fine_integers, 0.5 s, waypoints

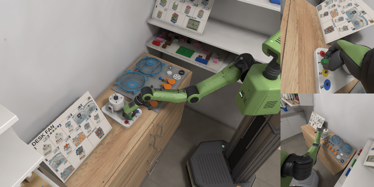R 726 -137 848, 2 -12 -99, 98 22 0, 14, tips 14 31 125, 24 60 125, 6 59 126, -10 43 56. Base. Camera 754 736 2041, -7 -66 -74, -100 10 1
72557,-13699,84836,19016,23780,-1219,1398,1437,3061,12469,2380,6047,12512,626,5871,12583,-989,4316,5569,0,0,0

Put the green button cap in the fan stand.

72562,-13704,84724,19008,23800,-1199,2892,1412,2507,12479,2401,6786,12526,626,6891,12587,-989,4166,5969,-1,0,3
